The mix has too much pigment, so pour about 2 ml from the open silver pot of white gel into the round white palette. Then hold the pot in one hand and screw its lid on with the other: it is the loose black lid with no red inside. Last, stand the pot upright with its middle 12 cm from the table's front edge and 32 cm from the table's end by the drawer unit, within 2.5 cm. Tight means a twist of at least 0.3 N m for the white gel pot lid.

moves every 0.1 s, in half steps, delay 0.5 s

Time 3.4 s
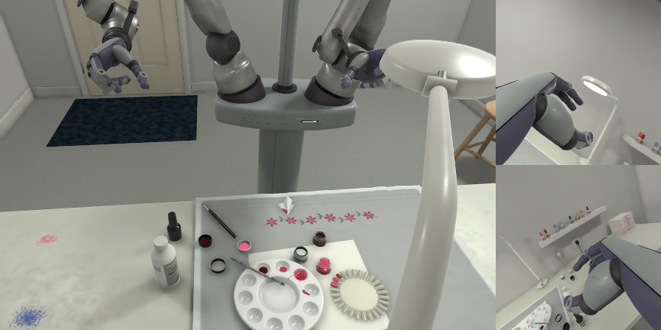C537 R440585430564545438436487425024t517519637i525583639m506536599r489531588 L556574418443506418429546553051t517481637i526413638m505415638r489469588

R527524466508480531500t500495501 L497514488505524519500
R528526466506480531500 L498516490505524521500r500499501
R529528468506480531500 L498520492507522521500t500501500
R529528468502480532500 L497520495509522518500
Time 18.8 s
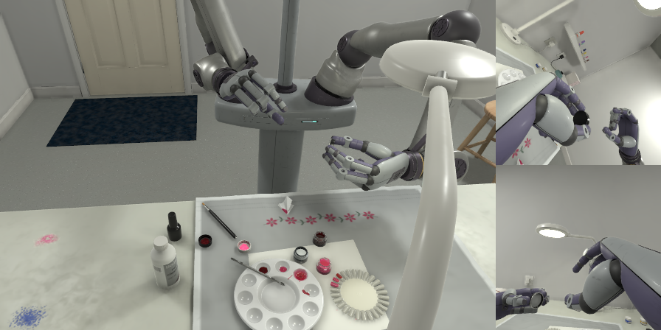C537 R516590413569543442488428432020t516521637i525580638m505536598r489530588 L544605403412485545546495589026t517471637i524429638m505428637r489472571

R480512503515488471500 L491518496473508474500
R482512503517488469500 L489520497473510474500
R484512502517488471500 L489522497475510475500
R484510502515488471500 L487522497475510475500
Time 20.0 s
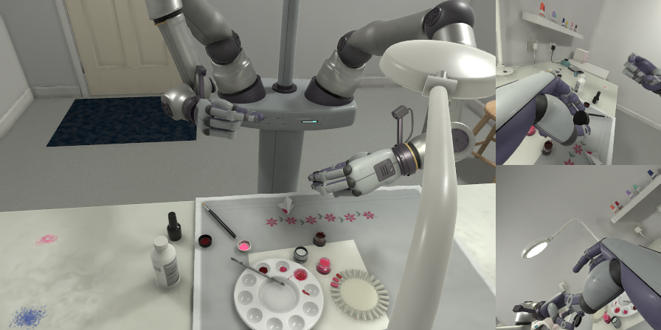C537 R504596416596500474475471408020t516521637i525580638m505536598r489530588 L539622401434561545564514575026t517471637i524429638m506428637r489472571

R494512500514480476500 L481526499476516477500
R496512499514480476500 L479526499476518477500
R496510501515480478500 L479528499476518477500
R498510500515478478500 L479528499476520479500
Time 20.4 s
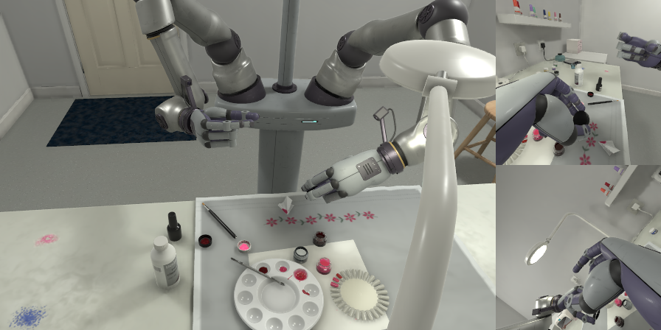C537 R502598416597483485483488402020t516521637i525580638m506536598r489530588 L536628400452579538575515565026t517471637i524429638m506428637r489472571

R498512500515476480500 L479528499476520479500
R498512500515476480500 L479530499476520479500
R500510502516476481500 L478532502477520481500
R502510501514476482500 L480534501479520483500
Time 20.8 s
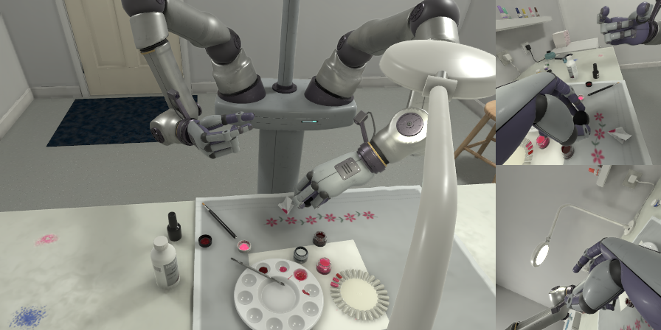C537 R501599417594466497497501400020t516521637i525580638m505536598r489530588 L532634399471592527585512552026t517471637i524429638m505428637r489472571

R502510501513476484500 L482534503482518486500
R502508500511478487500 L488536501487512491500
R502506500510484491500 L492532500492508494500
R502504501507490494500 L496522499
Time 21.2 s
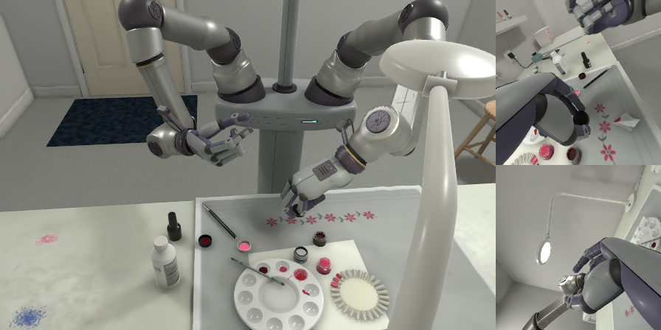C537 R500601418587451509516512402020t516521637i525580638m506536598r489530588 L529641398489599512593506536026t517471637i524429638m506428637r489472571

R500502502503494497500 L498512500
R500502500
hold
hold
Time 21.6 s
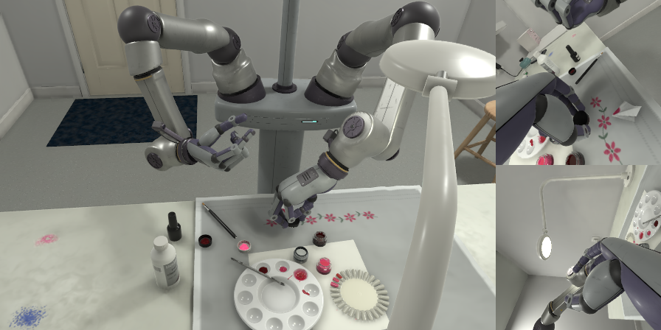C537 R500602418579441518534518408020t516521637i525580638m505536598r489530588 L526649398499600501597501525026t517471637i524429638m505428637r489472571

L500500500
L500502500500500498500
L500504498
L498508499501500496500
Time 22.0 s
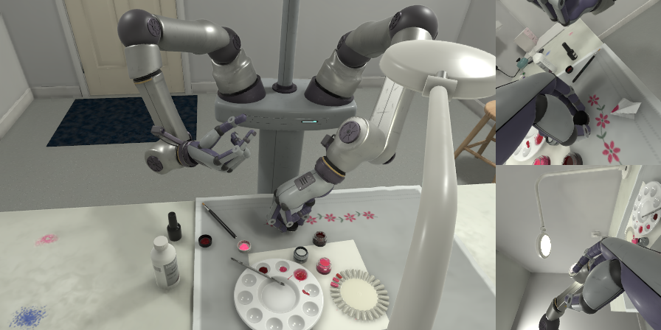C537 R500603418577439519538520410020t516521637i525580638m505536598r489530588 L525652398500600500597500524026t517471637i524429638m506428637r489472571

L498512500504500493500
L498514500504500493500
L500514500503500495500
L500510498
L500506498500500498500
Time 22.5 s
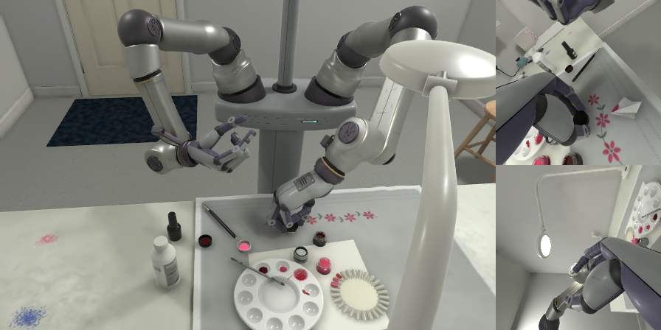C537 R500603418577439519538520410020t516521637i525580638m506536598r489530588 L525652398501600500597499524026t517471637i524429638m506428637r489472571

hold
hold
Lt500490498m500504499r500500499
Lt500489498i499507499
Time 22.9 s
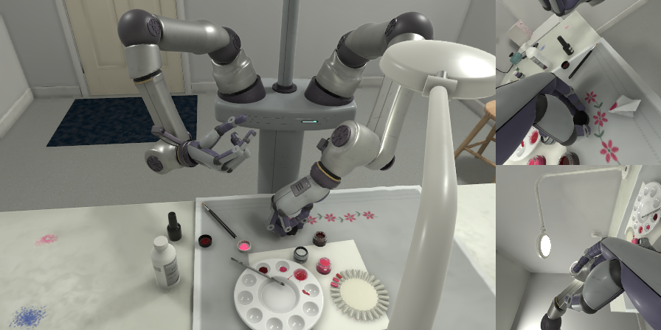C537 R500603418577439519538520410020t516521637i525580638m505536598r489530588 L525655398505600502597494524026t517471637i524429638m505428637r489472571

Lt501488497i499507498
Lt501490498i500505499m500503499r500500501
Lt501497499i500498499m500498500r500500507
Lt500506500i501490500m500491500r500498515
Lt500508500i501488500m500490501r500498515
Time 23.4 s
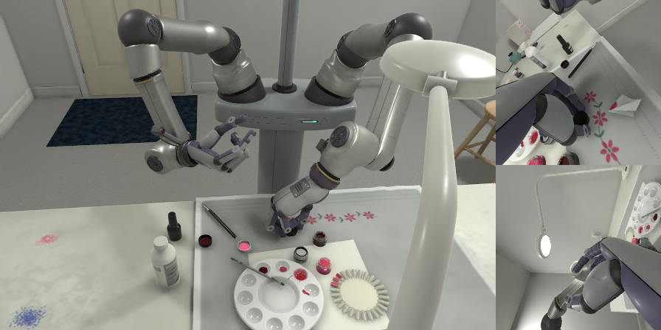C537 R500603418577439519538520410020t516521637i525580638m506536598r489530588 L525655398506600502597494524026t517471637i524430638m505428637r489472571

Lt500509500i501488500m500490501r500498510
Lt500505500i501491500m500492501
Lt500502500i501493500m500493500
hold
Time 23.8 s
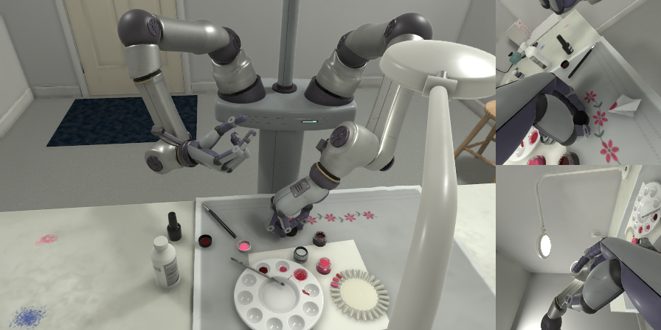C537 R500603418577439519538520410020t516521637i525580638m505536598r489530588 L525655398506600502597494524026t517471637i524429638m506428637r489472573

hold
L499502502i500498500
L499496502i500499500m500498501
L498486500m500499501
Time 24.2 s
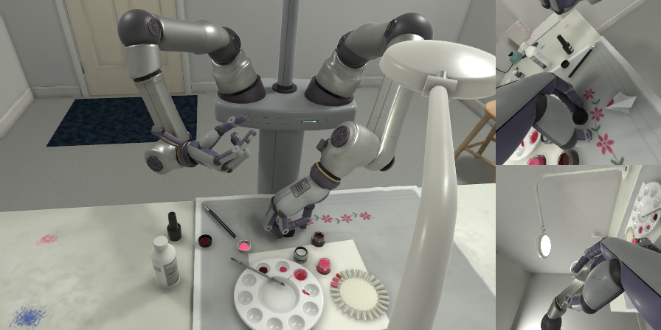C537 R500603418577439519538520410020t516521637i525580638m506536598r489530588 L525655398506600502597494524045t517480637i525417638m505418638r489470588

L500470500i500501500m500500501
L500452500i500503500m500502500
L500450500m500503500
L500462500
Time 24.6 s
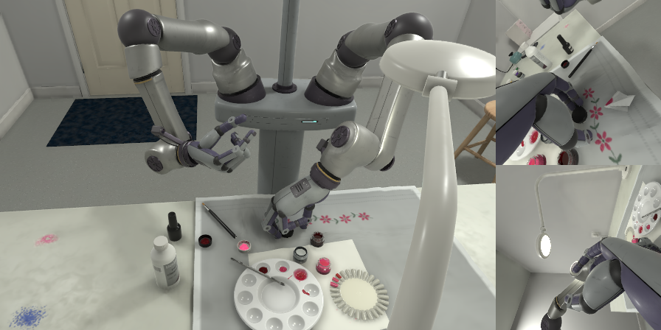C537 R500603418577439519538520410020t516521637i525580638m505536598r489530588 L525655398506600502597494524049t516480637i526414638m506415637r489470588

L500476500
L500490500
hold
hold
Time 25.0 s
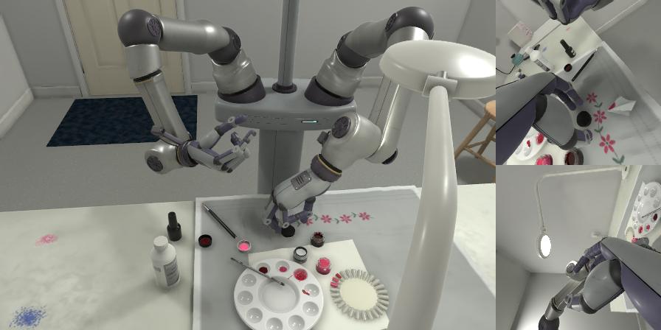C537 R500603418577439519538520410020t516521637i525580638m505536598r489530588 L525649398506600502597494524049t516480637i526415638m506415638r489470588

Li500499501m500501500
Lt500507501i501491502m500511496
Lt500519501i502480502m500527486
Lt500527499i502474499m500539471
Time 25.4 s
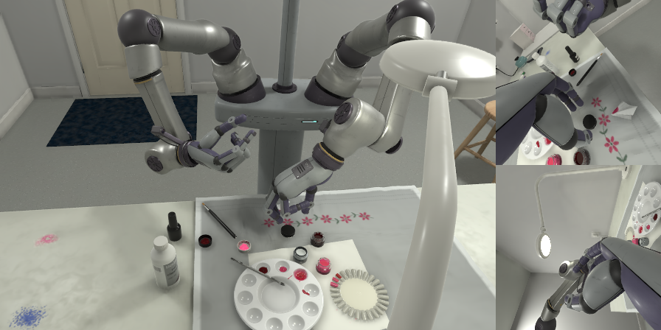C537 R500603418577439519538520410020t516521637i525580638m506536598r489530588 L525643398506600502597494524047t516480637i525417638m505417638r489470588

Lt500525498i502479498m500531473
Li501488498m500516482
Lm500507490
Lm500505491
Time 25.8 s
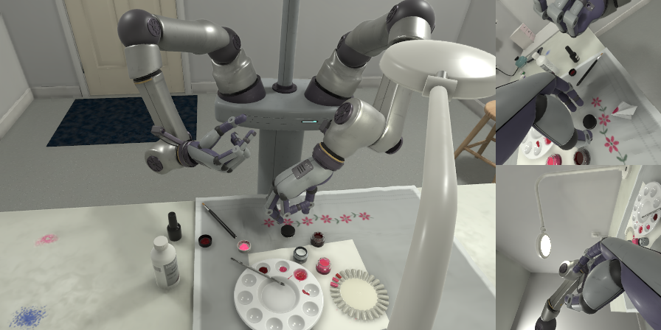C537 R500603418577439519538520410020t516521637i525580638m506536598r489530588 L525643398506600502597494524048t516482637i526414639m506420637r489470588

hold
Rt500499500i500502500m500501501
Rt500492501i501511502m500507511
Rt500480501i502519502m500525528
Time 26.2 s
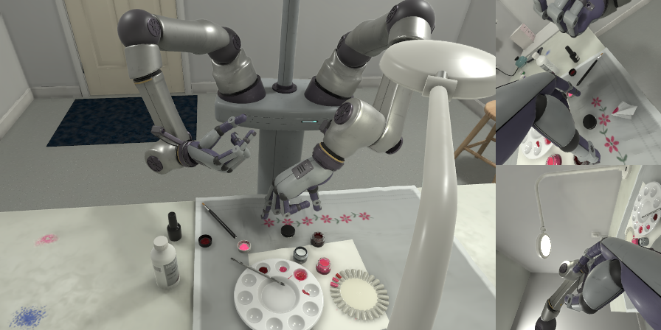C537 R500603418577439519538520410020t516521637i525580638m505536598r489530588 L525643398506600502597494524071t516511636i528387638m505459608r489470588

Rt500472499i503528499m500554536
Rt500475498i502524497m500563527
Rt500484497m500545512
Ri501506498m500530501
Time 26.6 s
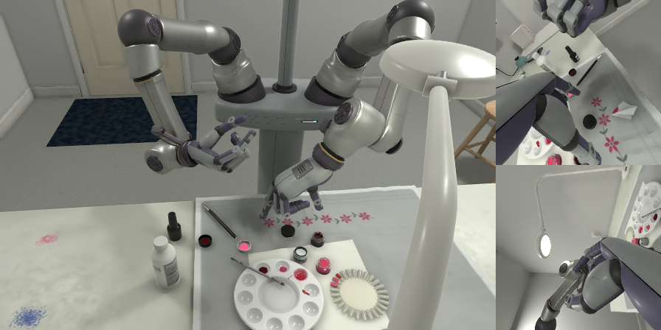C537 R500603418577439519538520410021t516521637i525581638m505536598r489530588 L525643398506600502597494524071t516513636i528386637m506464599r489470588

hold
Rm500509500
Rm500503500
hold
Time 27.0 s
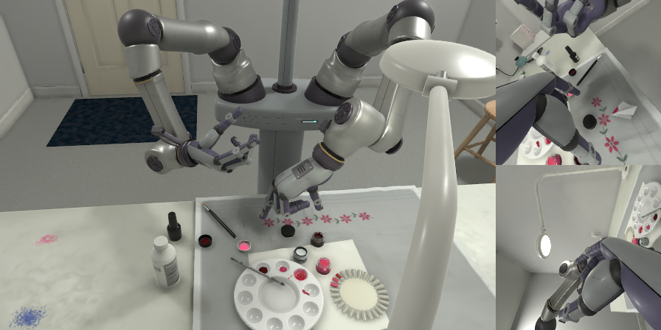C537 R500603418577439519538520410087t516494637i528609639m506586636r489530588 L525643398506600502597494524071t516513636i528386637m506464599r489470588

hold
hold
hold
hold
